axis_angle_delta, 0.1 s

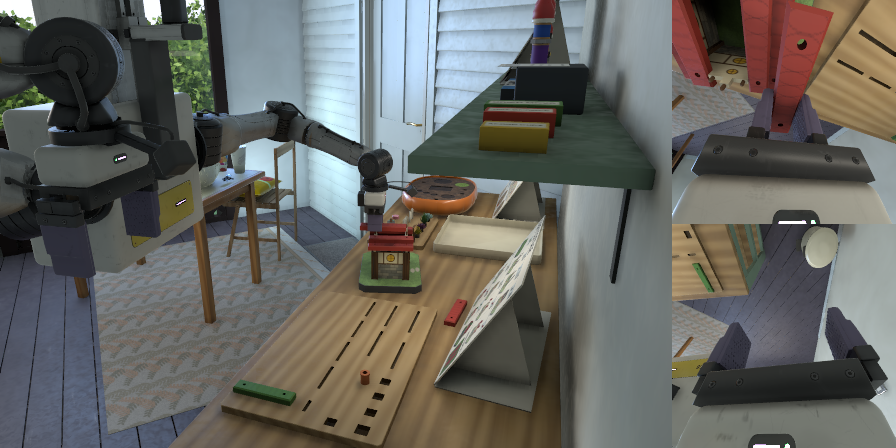R 312 -413 501, 0 0 -100, 0 -100 0, 94. L 390 529 195, 0 2 -100, 12 -99 -2, 27. Base. Camera 664 -821 690, -26 91 -34, 96 27 -2

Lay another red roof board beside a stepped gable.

right position: 0.0 0.0 0.0
left position: 0.9 4.2 0.3; rotation: -0.35 0.12 0.93 2.7; gripper: 0.0
base: 0.0 0.0 0.0
